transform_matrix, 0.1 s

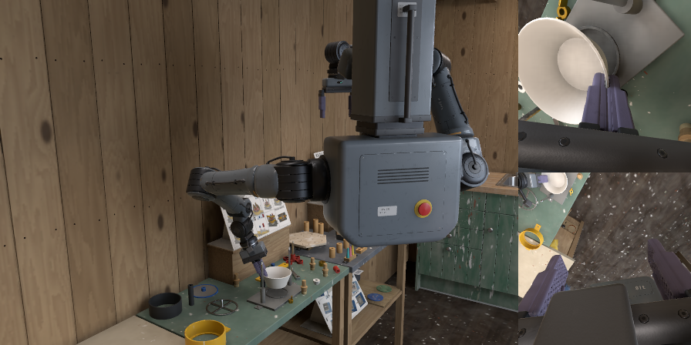R 392 5 693, 0 0 -100, 0 -100 0, 94. L 481 262 82, -10 -36 -93, 26 89 -38, 4. Base. Camera -1065 506 774, 97 -15 -18, -16 -99 -2
right matrix: 1.000 -0.001 0.000 0.392 -0.001 -1.000 -0.001 0.005 0.000 0.001 -1.000 0.693; gripper: 0.094
left matrix: -0.961 0.256 -0.104 0.481 0.276 0.891 -0.361 0.262 0.001 -0.376 -0.927 0.082; gripper: 0.004
base: 0.000 0.000 0.000

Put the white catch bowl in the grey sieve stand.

right matrix: 1.000 0.000 0.000 0.392 0.000 -1.000 0.000 0.005 0.000 0.000 -1.000 0.693
left matrix: -0.962 0.256 -0.100 0.481 0.275 0.892 -0.360 0.263 -0.003 -0.373 -0.928 0.070; gripper: 0.000
